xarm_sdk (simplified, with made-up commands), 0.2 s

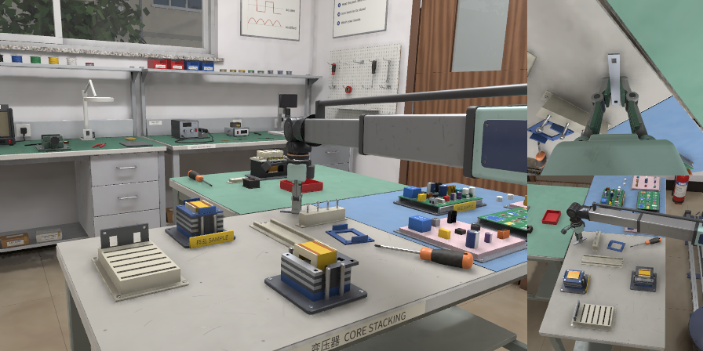R 1001 -219 16, 0 0 -100, 73 -68 0, 15. Base. Camera 25 510 343, 83 -52 -19, -53 -85 2
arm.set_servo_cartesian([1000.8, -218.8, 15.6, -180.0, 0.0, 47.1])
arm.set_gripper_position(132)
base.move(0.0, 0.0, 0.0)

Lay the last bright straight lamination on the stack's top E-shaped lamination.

arm.set_servo_cartesian([999.2, -218.7, 31.1, -180.0, 0.0, 47.1])
arm.set_gripper_position(80)
base.move(0.0, -0.1, 0.0)
